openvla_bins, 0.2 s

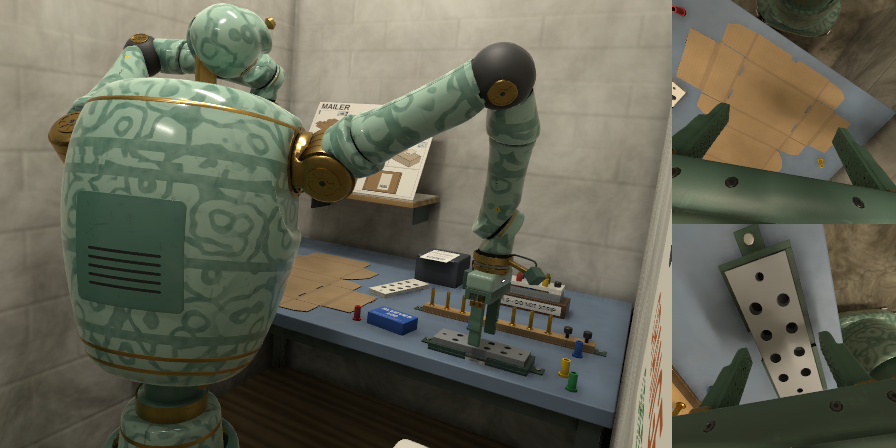R 271 202 983, -8 98 18, -58 10 -81, 72. L -175 -126 1220, -7 98 18, -97 -11 21, 110. Base. Camera 1203, 7 -98 -18

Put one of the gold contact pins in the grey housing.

130 103 130 123 166 135 167 128 128 128 128 128 128 255 128 128 128
